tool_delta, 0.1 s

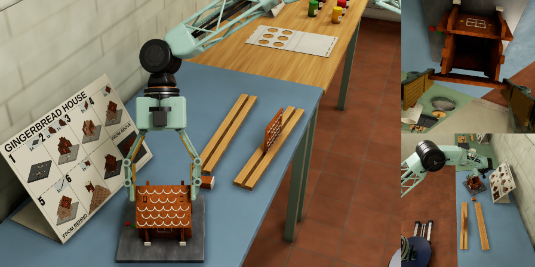R -103 845 927, 1 82 -57, 100 -1 0, 135. Base. Camera 993, -1 58 81, 100 1 0

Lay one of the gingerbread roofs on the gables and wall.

R505500500500500500498 B500500500
